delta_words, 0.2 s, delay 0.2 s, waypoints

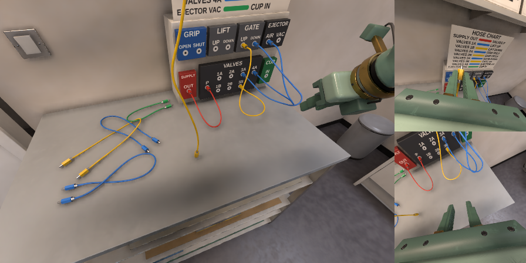R 275 237 315, -5 82 57, 100 0 10, 28. L -3 -111 360, -1 30 95, 100 0 1, 13. Base. Head 0 46. Camera 1287, 0 72 69, 100 0 0

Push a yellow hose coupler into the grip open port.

R right 0 tipaway 0 L up 1 close 13 B500500499 E500495
